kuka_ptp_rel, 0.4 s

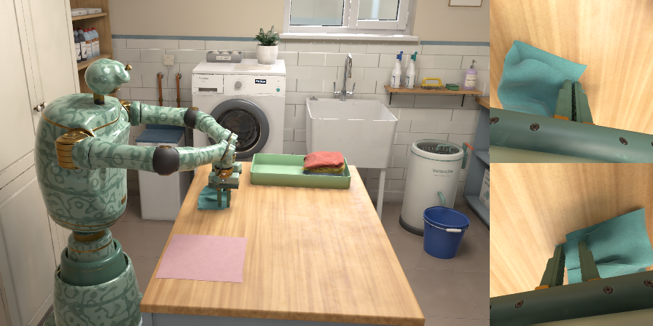R joints 101 15 -101 76 122 -94 1, 559 -54 15, 0 2 -100, -100 2 0, 21. L joints 95 18 -91 78 118 -100 -15, 559 62 15, 0 -6 -100, 96 -28 2, 2. Torso joints 260. Base. Camera 702 -1603 778, -4 93 -36, 100 5 1

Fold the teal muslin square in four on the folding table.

R: PTP_REL {A1 0.13, A2 0.23, A3 -0.12, A4 0.84, A5 -0.18, A6 0.14, A7 0.58}
R: GRIP(16.0)
L: GRIP(5.5)
